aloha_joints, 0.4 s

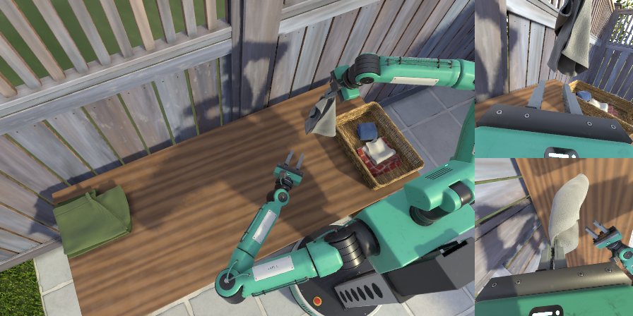R joints 150 9 -118 85 138 -70 155, 551 50 1347, 33 16 -93, -94 11 -31, 4. L joints 25 75 -44 138 132 7 -65, 483 171 1084, 63 -78 3, -78 -63 1, 33. Torso joints 639. Base. Camera 46 667 2326, 39 -19 -90, -43 -90 1
[0.433, 1.301, -0.765, 2.409, 2.313, 0.117, -1.135, 0.30, 2.622, 0.160, -2.067, 1.484, 2.405, -1.213, 2.712, 0.04, 0.639, 0.000, 0.000, 0.000]

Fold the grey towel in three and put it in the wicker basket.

[0.546, 1.271, -0.913, 2.428, 2.370, 0.229, -1.228, 0.30, 2.646, 0.148, -2.105, 1.484, 2.447, -1.193, 2.900, 0.02, 0.639, 0.000, 0.000, 0.000]
